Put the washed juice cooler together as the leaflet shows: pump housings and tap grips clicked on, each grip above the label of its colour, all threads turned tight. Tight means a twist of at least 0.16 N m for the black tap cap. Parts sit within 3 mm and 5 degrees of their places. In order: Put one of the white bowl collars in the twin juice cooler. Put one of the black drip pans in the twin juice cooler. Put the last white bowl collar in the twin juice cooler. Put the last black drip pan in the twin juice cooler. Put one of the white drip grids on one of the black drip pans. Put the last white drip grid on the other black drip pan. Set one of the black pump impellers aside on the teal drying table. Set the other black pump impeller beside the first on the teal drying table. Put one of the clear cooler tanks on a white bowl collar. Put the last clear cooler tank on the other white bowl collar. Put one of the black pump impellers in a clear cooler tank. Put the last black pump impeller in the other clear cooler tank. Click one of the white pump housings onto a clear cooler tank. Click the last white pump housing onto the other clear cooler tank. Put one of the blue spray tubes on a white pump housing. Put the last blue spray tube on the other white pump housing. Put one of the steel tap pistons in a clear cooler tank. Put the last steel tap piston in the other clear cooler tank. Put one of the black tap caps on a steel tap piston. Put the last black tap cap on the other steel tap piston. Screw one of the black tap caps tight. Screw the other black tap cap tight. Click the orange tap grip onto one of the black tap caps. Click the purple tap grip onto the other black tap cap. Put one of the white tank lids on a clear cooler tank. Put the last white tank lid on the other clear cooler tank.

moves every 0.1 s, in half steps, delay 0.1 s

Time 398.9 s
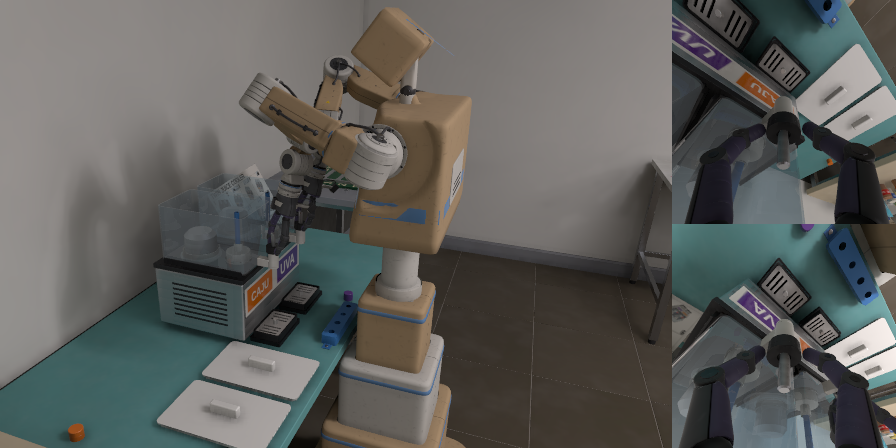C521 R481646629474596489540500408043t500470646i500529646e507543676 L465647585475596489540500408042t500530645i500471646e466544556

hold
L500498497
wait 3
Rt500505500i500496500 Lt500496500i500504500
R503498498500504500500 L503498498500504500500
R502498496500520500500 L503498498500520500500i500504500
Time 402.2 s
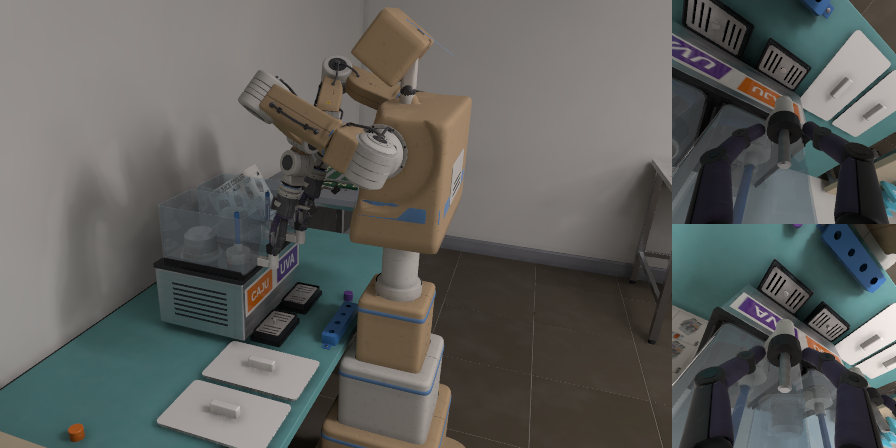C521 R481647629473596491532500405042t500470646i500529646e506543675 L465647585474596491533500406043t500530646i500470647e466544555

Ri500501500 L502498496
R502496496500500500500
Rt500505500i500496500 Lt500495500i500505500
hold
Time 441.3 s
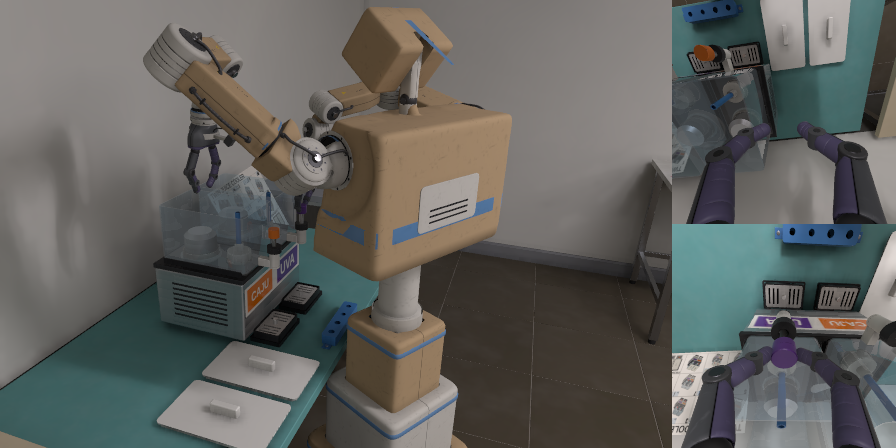C521 R481633628481598505466499406023t500480644i500519645e544548640 L427595557492600504458500409030t500524646i500476646e435519500

hold
R503504500
R504514499
R504510499
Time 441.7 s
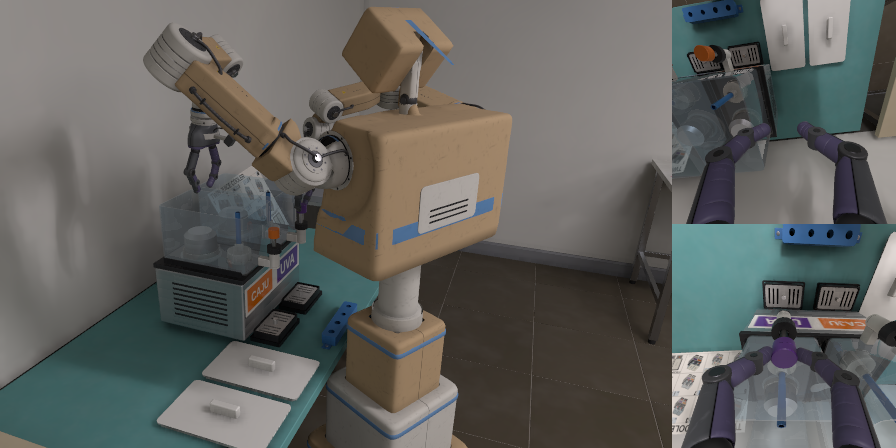C521 R481633628481598505466499406023t500480644i500519645e544548640 L427595557492600504458500409030t500524646i500476646e435518500

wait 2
R504498499t500523490i500466483
Rt500508497i500487496
Rt500499500i500501500
Rt500497500i500503500
Rt500495500i500504500
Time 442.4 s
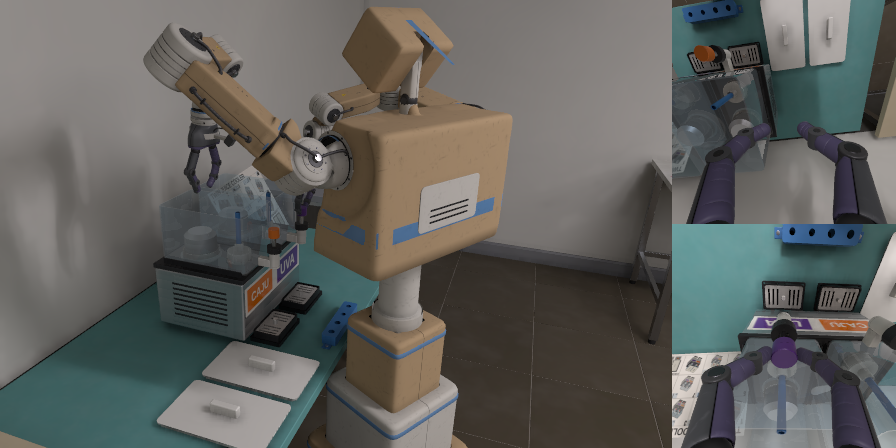C521 R482635628481598505466499406025t500479645i500521646e544549640 L427595557492600504458500409030t500524646i500476646e435518500

Rt500493500i500507500
Rt500494501
Ri500505501
hold
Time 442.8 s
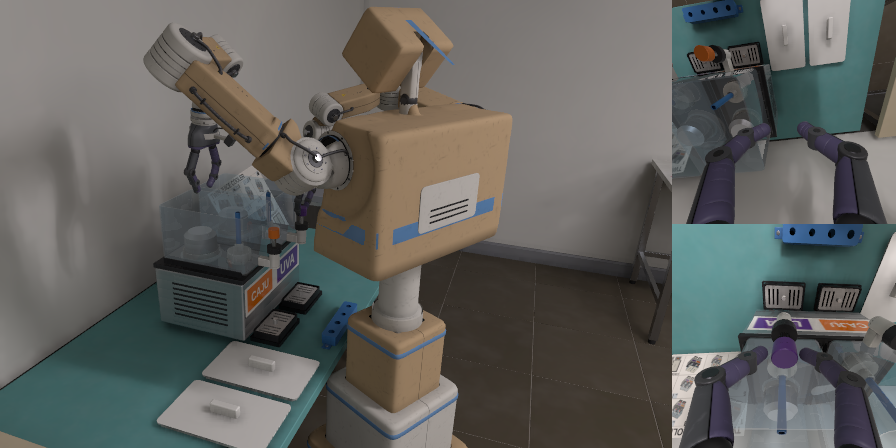C521 R482635628481598505466499406039t500472645i500527646e544549640 L427595557492600504458500409030t500524646i500476646e435518500

hold
R503468500e502478493 L506504495501520502500
R508438504e509458493 L508514491502542503500
R530422512500502497500 L510540484505558506500
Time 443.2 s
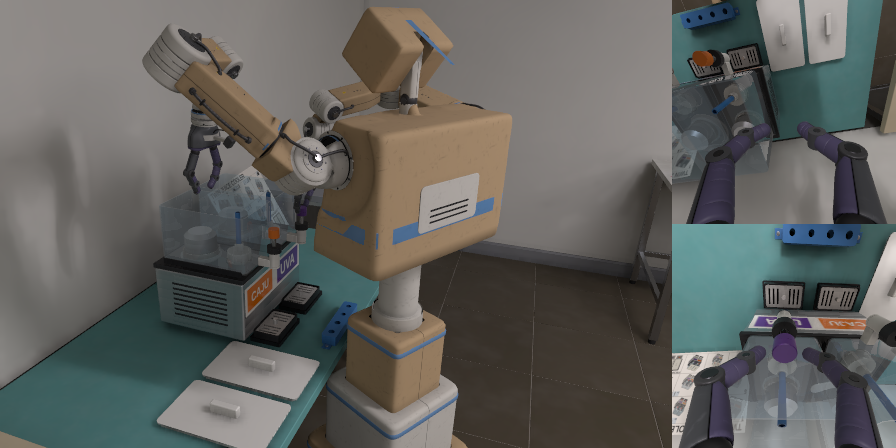C521 R482631629481598505466499406043t500471646i500529647e544547640 L428596556492599505449500414030t500524646i500476646e435519499

R554424523 L512570483505568506500
R574438536499502496500e565448527 L512590480507572505500
R589454544498504494500e577454533 L514600479507572505500e457580468
R597462545e583468536 L514604476508572504500e455594466
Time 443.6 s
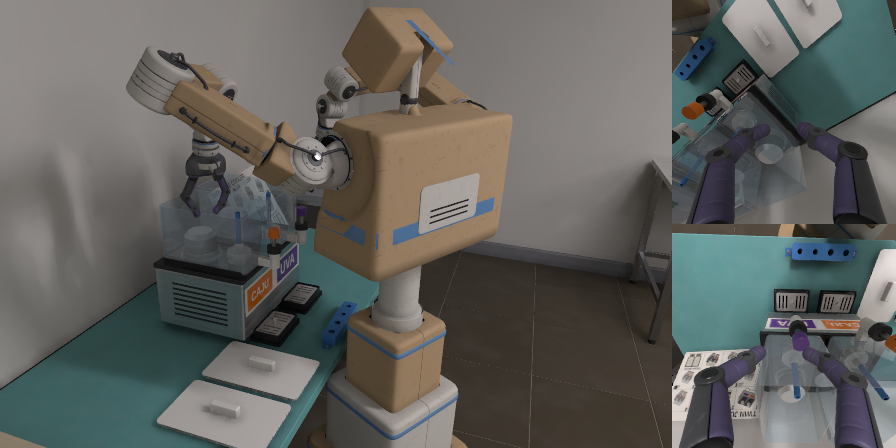C521 R493617634483598506465499406043t500471646i500529647e554536644 L429612553492599514414500449030t500524646i500476646e429528492

R601464547498504494500e587474536 L512606473508572504500e460608460
R599466547e586468521 L509604470508570501500e473612453
R597464545498502494500e587470513 L508604465508570501500e487604449
R596462544498504494500e586476508 L510602461508572501500e500588449
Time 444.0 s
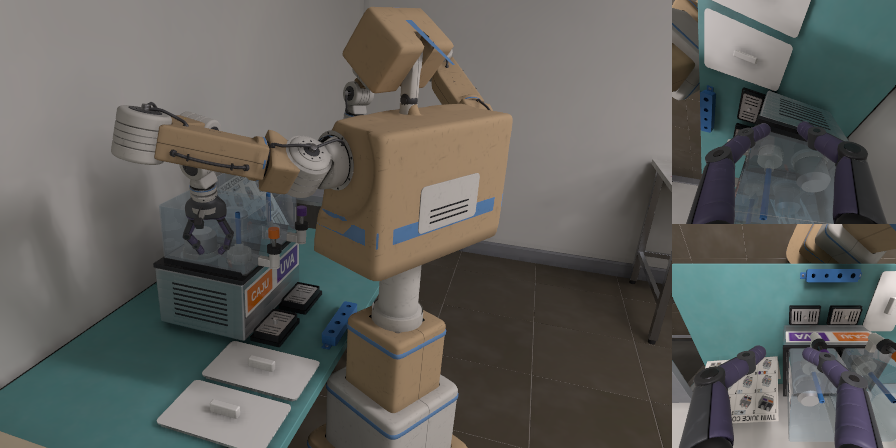C521 R514609644485599505463499407043t500471646i500529647e574529651 L432636547501598521400501501031t500524646i500476647e421550484

R595460545498504494500e586474498 L510598458510572500500e507572454
R595458545e582476494 L510592454509572498500e510556461
R596456547499502496500e581476486 L512590447509574498500e510544471
R595458545499504493500e572478478 L514582440508572497500e509534483
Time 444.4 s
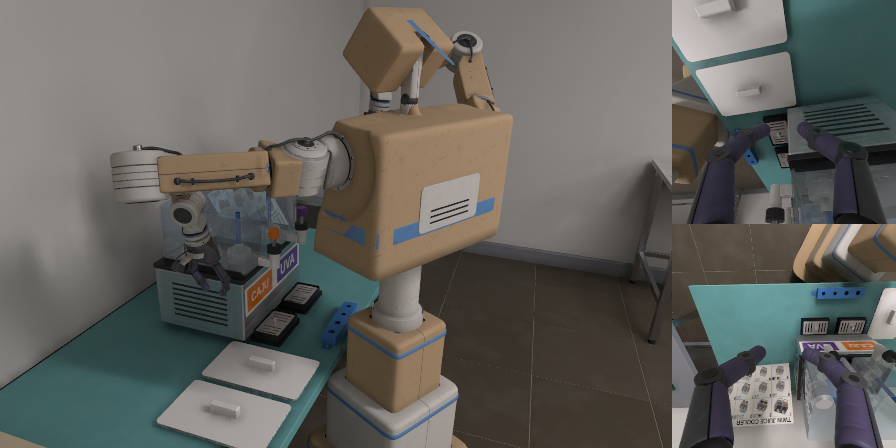C521 R533601654488599504461499408043t500471646i500529647e594523651 L434658538515596523415501553031t500524646i500476647e422566474

R589462541499504493500e562488481 L516574434506572495500
R577476536e551500490 L518570427506574495500
R557494526499502496500 L521560424505572493500e501524504
R532502515 L525554416503574495500e501524502
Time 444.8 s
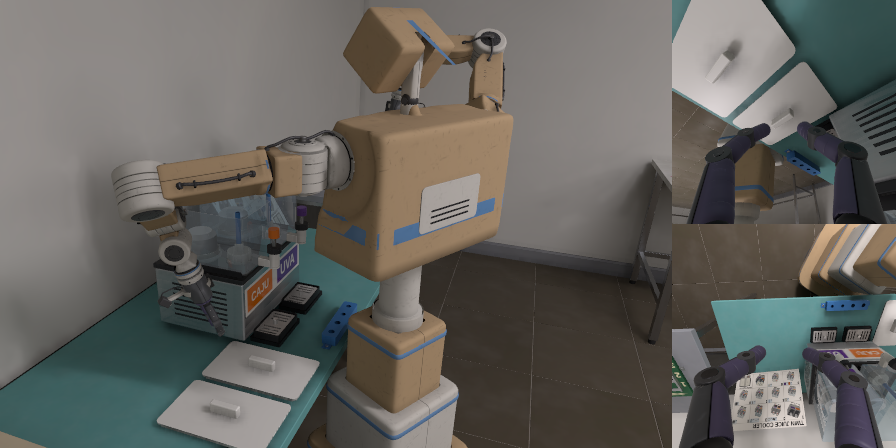C521 R550595662490599504459500409043t500471646i500529647e609521648 L438674523530594515454500589031t500524646i500476647e423571471

R514500504 L527550409502574493500e501522504
L527546409502572493500e499522508
L529544411499570493500e499524511
L522546431499560496500e493528526
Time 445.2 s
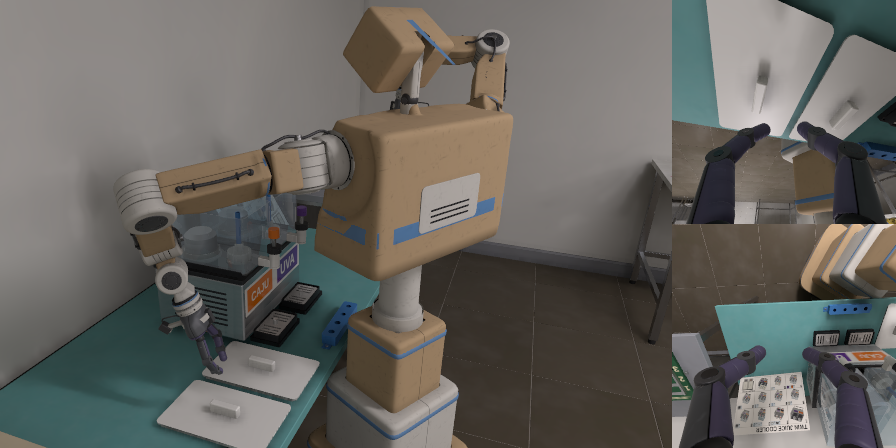C521 R553595663492600504459500409043t500471646i500529647e612522648 L444685504539592497507500600031t500524646i500476647e423577472

L514542460499544496500
L508526481499526498500
hold
L503498500500502500500
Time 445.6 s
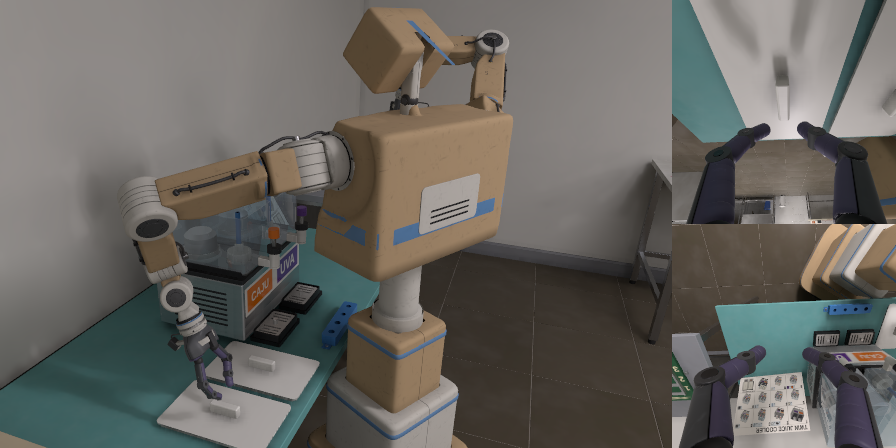C521 R553595663492600504459500409043t500471646i500529647e611522648 L446693496539591486534500594031t500524646i500476647e422582477

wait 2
L502496499
hold
L502506499
L501524502500498503500
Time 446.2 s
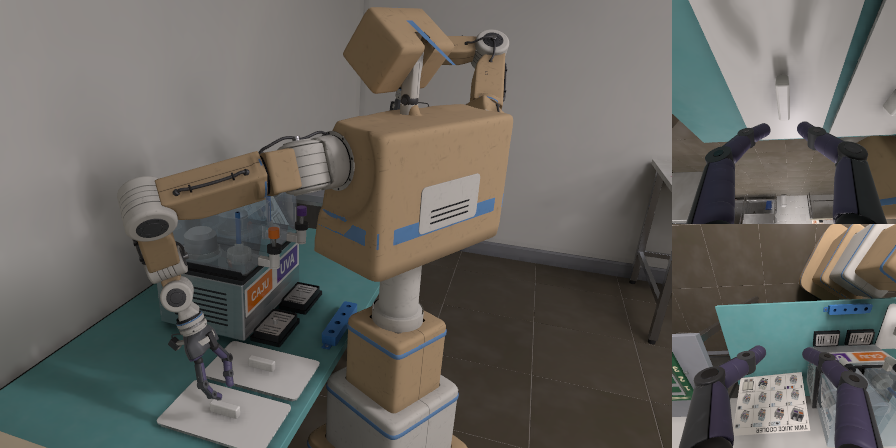C521 R553595663492600504459500409043t500471646i500529647e612522648 L446693496539591486534500594031t500524646i500476647e422582477

L501534502
L500536500e504530512
L500536500501500502500e504530515
L502534499
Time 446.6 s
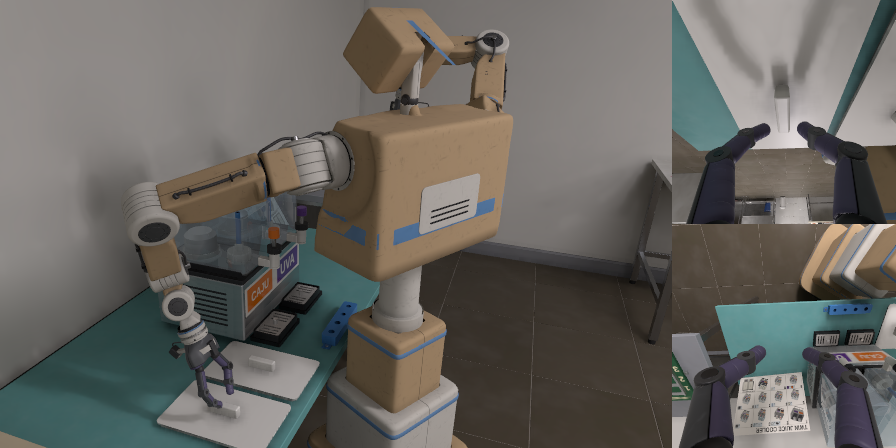C521 R553595663492600504459500409043t500471646i500529647e612522648 L446699496539591486533500594031t500524646i500476647e422586481

L502524499
hold
L503500500
hold
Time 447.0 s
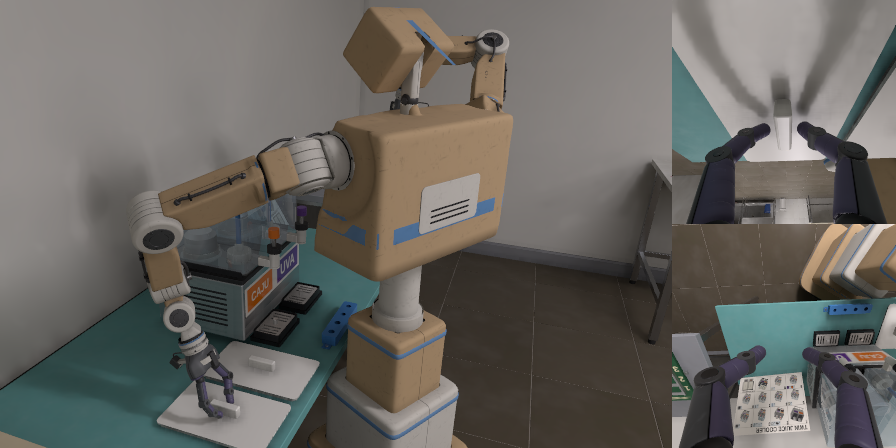C521 R553595663492600504459500409043t500471646i500529647e612522648 L446705496538591486533500594031t500524646i500476647e423590483

hold
Lt500495500i500505500
hold
Lt500495500i500505500
Lt500495500i500505500
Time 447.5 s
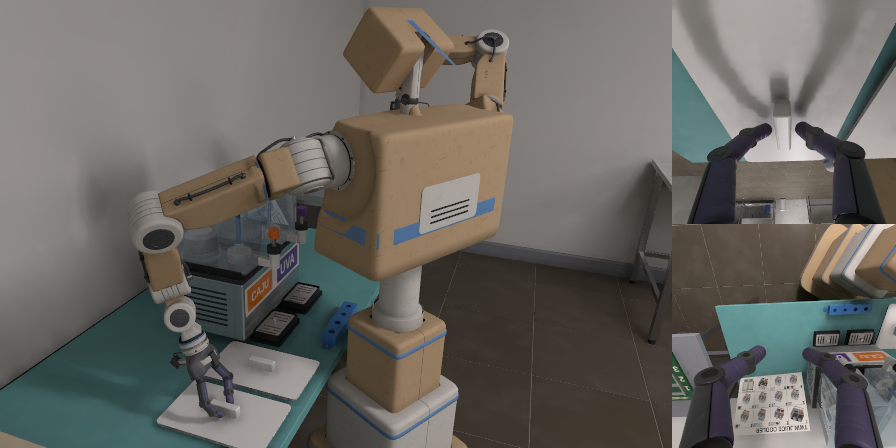C521 R553595663492600504459500409043t500471646i500529647e612522648 L446705496538591486533500594024t500520646i500479647e423590483

Lt500495500i500505500
Lt500495500i500505500
Lt500499500i500501500
Lt500489495i500517493
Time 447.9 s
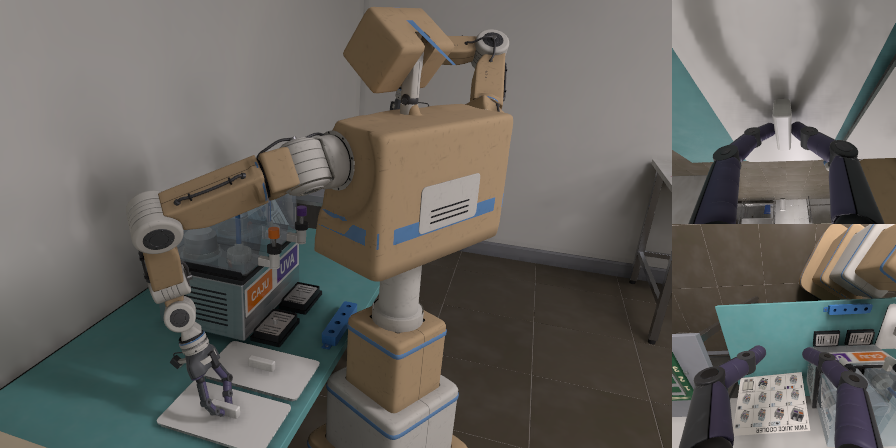C521 R553595663492600504459500409043t500471646i500529647e612522648 L446705496538591486533500594013t500514646i500485646e423590483

Lt500478488i500533482
Lt500470482i500543471
Li500541472
Lt500471483i500542472
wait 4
L500496500
hold
hold
L502496499
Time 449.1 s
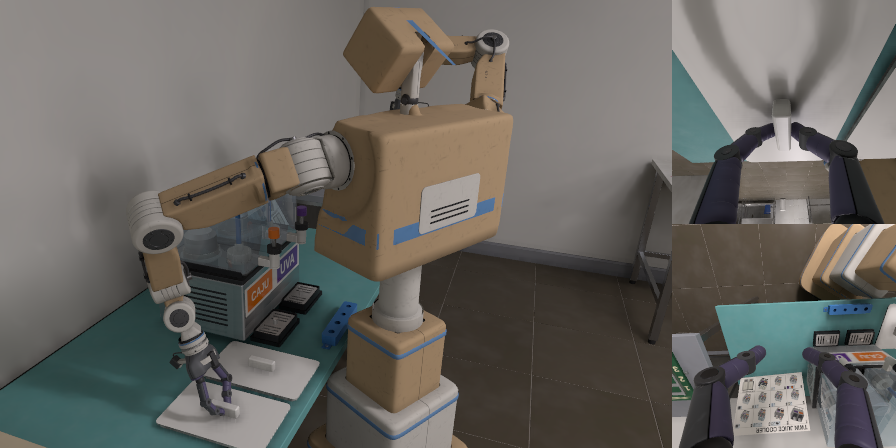C521 R553595663492600504459500409043t500471646i500529647e612522648 L446705496538591486533500594011t500513645i500485646e423590483

hold
L502492499
L502474499
L501452502
L500436510501500502500
L499426521503498500500
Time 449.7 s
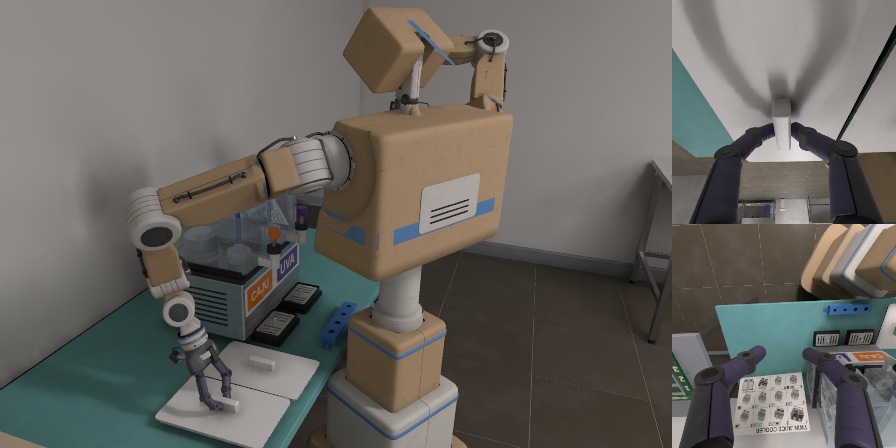C521 R553595663492600504459500409043t500471646i500529647e612522648 L446700496538591486533500594011t500513645i500485646e422587480

L499418534506498498500
L496412544508496497500
L496412547508496497500
L497414548509496495500
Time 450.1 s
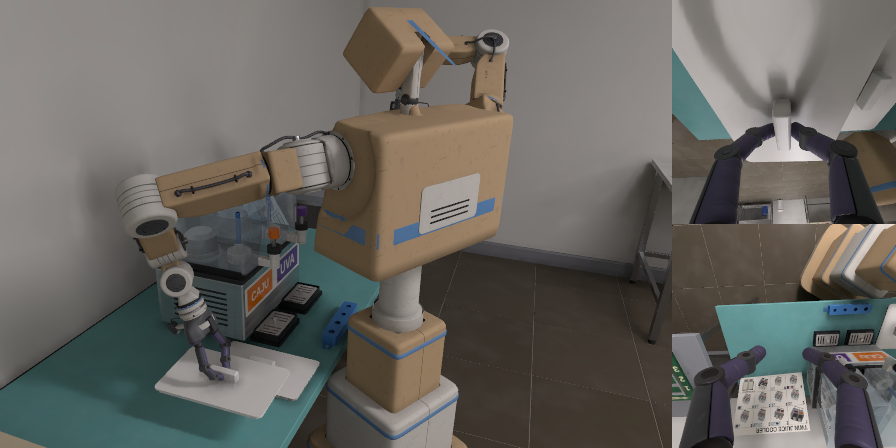C521 R553595663492600504459500409043t500471646i500529647e611522648 L445684503538592491532496595011t500513645i500485646e423578474

L497416551509496495500
L495414552509496495500
L495414552509496495500
L495416552509494495500
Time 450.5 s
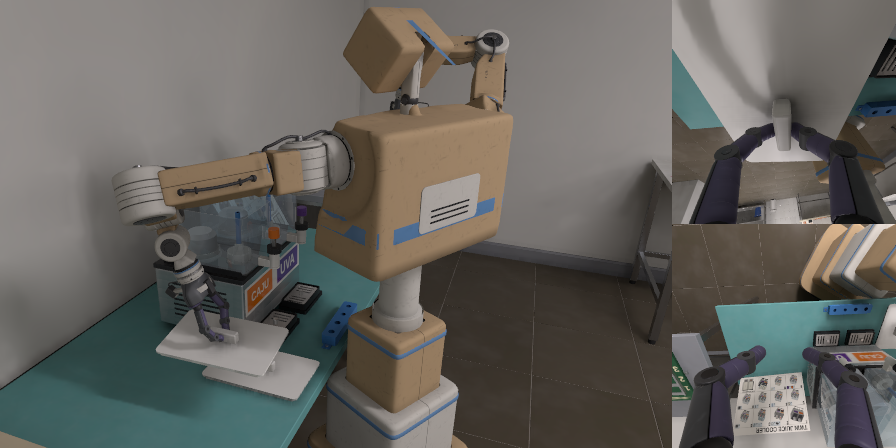C521 R553595663492600504459500409043t500471646i500529647e611522648 L443666514540591499529489595011t500513645i500485646e424573470

L495416552511494494500
L495416552511496494500
L497414554509496495500
L497416554509496495500
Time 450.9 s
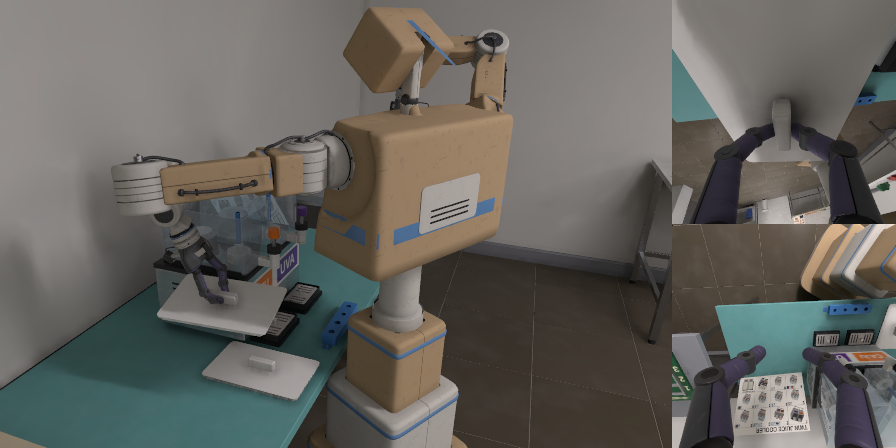C521 R553595663492600504459500409043t500471646i500529647e612522648 L442648525543590507525481595011t500513645i500485646e423569471

L494418553510496497500e492468522
L495416555510494497500e493462526
L494416553510486497500e498462520
L495418552509476495500e502464512
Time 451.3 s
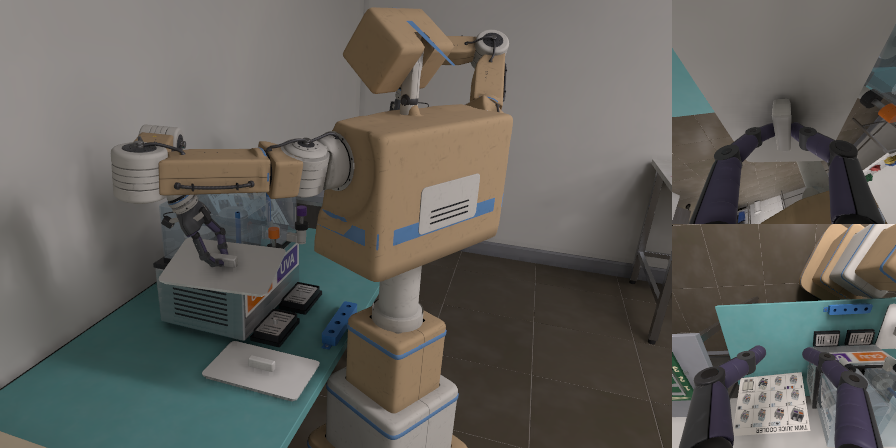C521 R553595663492600504459500409043t500471646i500529647e612522648 L440630537544588515521473594011t500513645i500485646e422563475

L494418553508468497500
L495418558507462499500
L495420558507458499500
L495422558504454499500
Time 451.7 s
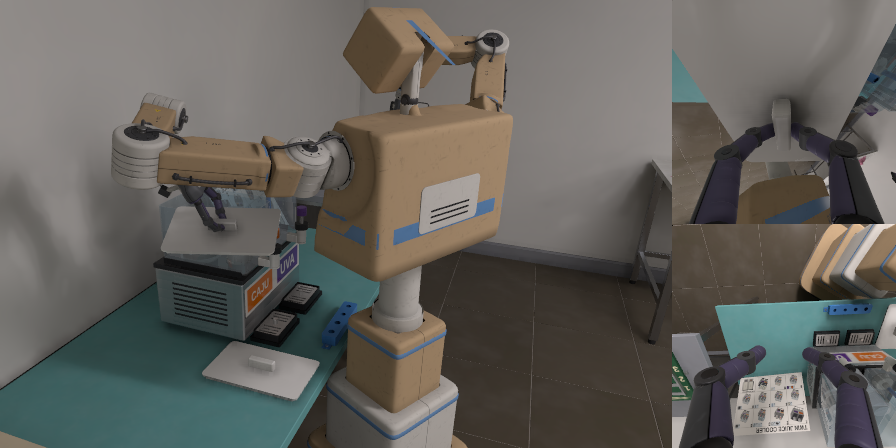C521 R553595663492600504459500409043t500471646i500529647e612522648 L438613550541586530499468595011t500513645i500485646e422557476

L498428558504452499500
L498434558503450500500
L497440554500450500500
L497444554499450498500e500458538
